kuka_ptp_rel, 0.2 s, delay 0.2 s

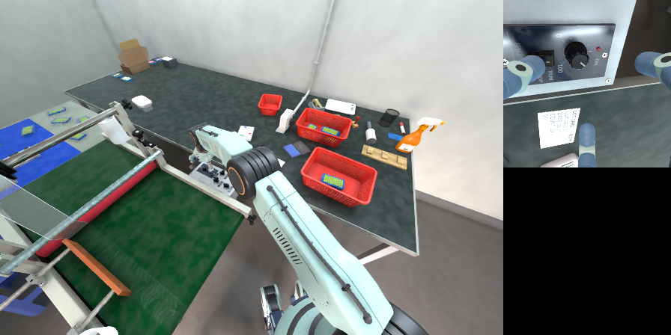R joints -28 62 43 -6 48 3, 655 361 84, 29 15 -95, 84 43 32, 88, tips 0 -49 145, 47 27 147, -47 27 146. Torso joints 241. Base. Head -7 50. Camera 49 199 734, 64 -8 -77, -13 -99 0

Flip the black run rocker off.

PTP_REL {A1 -0.08, A2 -1.21, A3 -0.64, A4 0.13, A5 1.88, A6 -0.16}
GRIP(94.7)
SET_thumb({thumb_x 0.0, thumb_y 0.4, thumb_z -0.3})
